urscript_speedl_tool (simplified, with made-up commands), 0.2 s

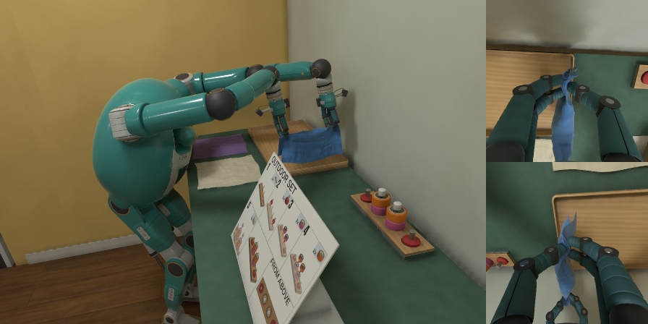R 119 495 1246, 20 98 1, -18 3 98, 0, tips 0 -9 144, 12 8 146, -12 8 146. L 313 492 1272, 21 98 -1, 18 -5 -98, 1, tips 0 8 143, 12 -10 145, -12 -9 145. Base. Camera 667, -4 43 90, 100 9 0

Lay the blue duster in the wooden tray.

right: speedl(in_tool([0.011, 0.008, 0.042, 0.06, 0.00, 0.01]), a=5)
right: rq_move(255)
right: set_thumb([0.000, 0.000, 0.000])
right: set_index([0.000, 0.000, 0.000])
right: set_middle([0.000, 0.000, 0.000])
left: speedl(in_tool([-0.007, -0.006, 0.043, -0.05, 0.00, -0.01]), a=5)
left: rq_move(255)
left: set_thumb([0.000, 0.000, 0.000])
left: set_index([0.000, 0.000, 0.000])
left: set_middle([0.000, 0.000, 0.000])
set_base([0.000, 0.000, 0.00])
